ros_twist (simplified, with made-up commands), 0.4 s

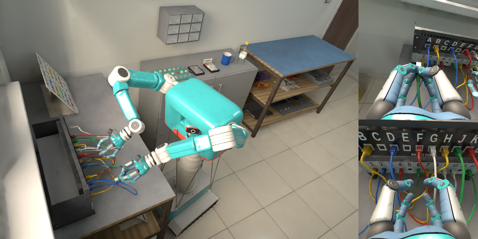R 589 -130 144, 82 -19 -54, -53 -62 -58, 30, tips 0 -22 124, 24 0 123, 0 22 123, -22 0 124. L 614 81 195, 88 -26 -40, 15 -64 76, 5, tips 0 3 121, 7 0 121, 0 -15 122, -15 0 122. Base. Camera 992 663 1164, -58 -49 -66, -73 67 14

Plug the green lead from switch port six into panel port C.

right_twist: {linear: {x: -0.102, y: -0.066, z: 0.131}, angular: {x: 0.02, y: -0.03, z: -0.02}}
right_gripper: {position: 0.036}
right_thumb: {thumb_x: 0.000, thumb_y: -0.008, thumb_z: 0.000}
right_index: {index_x: 0.004, index_y: 0.000, index_z: 0.000}
right_middle: {middle_x: 0.000, middle_y: 0.007, middle_z: 0.000}
right_ring: {ring_x: -0.005, ring_y: 0.000, ring_z: -0.001}
left_twist: {linear: {x: 0.027, y: -0.220, z: -0.014}, angular: {x: 0.01, y: -0.02, z: 0.00}}
left_gripper: {position: 0.000}
left_thumb: {thumb_x: 0.000, thumb_y: 0.000, thumb_z: 0.000}
left_index: {index_x: 0.000, index_y: 0.000, index_z: 0.000}
left_middle: {middle_x: 0.000, middle_y: 0.000, middle_z: 0.000}
left_ring: {ring_x: 0.000, ring_y: 0.000, ring_z: 0.000}
cmd_vel: {linear: {x: 0.000, y: 0.000}, angular: {z: 0.000}}
